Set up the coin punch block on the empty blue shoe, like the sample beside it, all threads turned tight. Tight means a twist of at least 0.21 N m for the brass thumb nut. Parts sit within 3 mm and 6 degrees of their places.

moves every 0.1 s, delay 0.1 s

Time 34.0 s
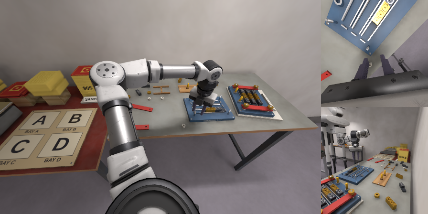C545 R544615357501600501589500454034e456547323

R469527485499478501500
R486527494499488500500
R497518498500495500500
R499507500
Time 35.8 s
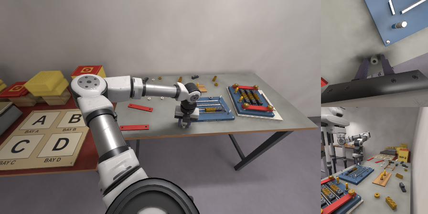C545 R533636352500600500598500481034e450554322

hold
hold
hold
hold
R500500500500500500493
R500500500500500500504
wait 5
R500490500
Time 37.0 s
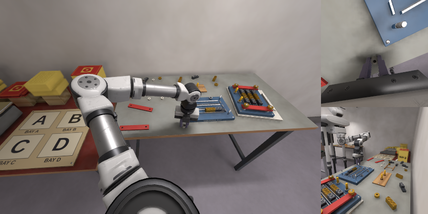C545 R533636352500600500598500481018e450554322

R500479500
R501464501500499500500
R504456503500497500500
R515458514500492500500e513491505
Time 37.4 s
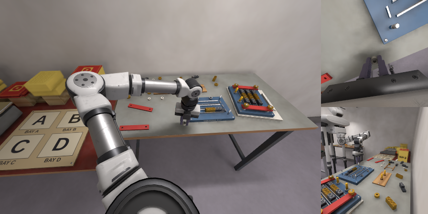C545 R534625352500600500598500482018e450548320

R527468524500487500500e525504517
R536484532500485500500e537508524
R536497533500485500500
R526509524500489500500
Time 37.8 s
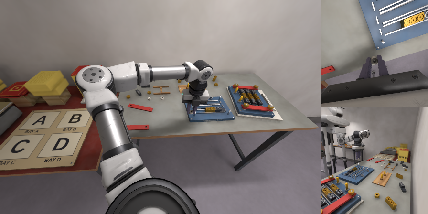C545 R543614360500600500600500497018e459549325

R514516513501494500500
R505513505
hold
hold
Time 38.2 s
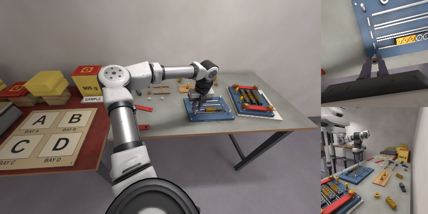C545 R550619367500600501600500507018e467551330

hold
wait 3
R500503500
R500505500
R500507500
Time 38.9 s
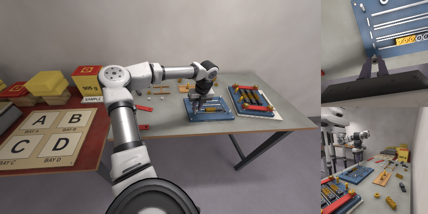C545 R550619367500600501600500507018e467552330

R500508500
R500515500
R500522500
R500523500
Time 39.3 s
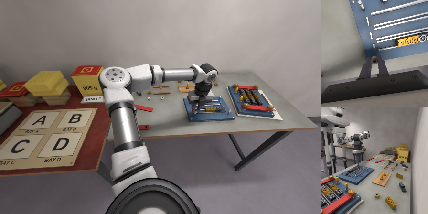C545 R550623367500600501600500507018e467553331

R500518500
R500511500
hold
hold
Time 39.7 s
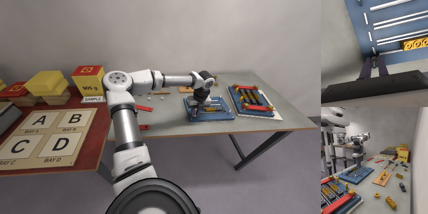C545 R550631367500600501600500507018e467557332

hold
R500500501499500500510
R500500501499500500508
R500500500
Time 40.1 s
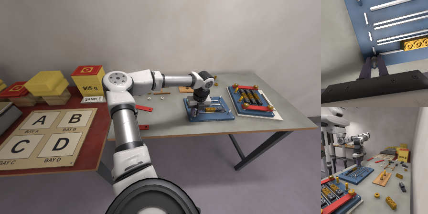C545 R550631367500600500600500507018e467557332

hold
hold
hold
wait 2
R500489500
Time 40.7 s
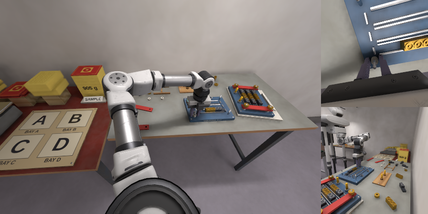C545 R550631367500600500600500507026e467557332

R499477501500500500508
R495464507501502500500
R490459516501504500500
R481470531500508500500
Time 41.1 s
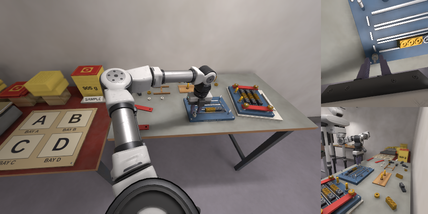C545 R549620369500600501600500505034e466551330

R473488544499511500500
R467499553499514500500
R466501554500515500500
R467500554501515500500
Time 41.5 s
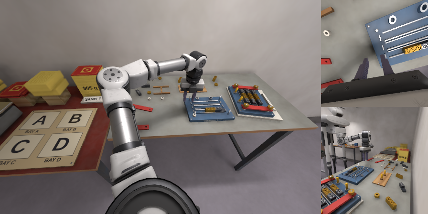C545 R538615387500600499599500489034e466554331

R467501553501515500500
R468501553501514500500
R469501550501512500500
R475501540501509501500
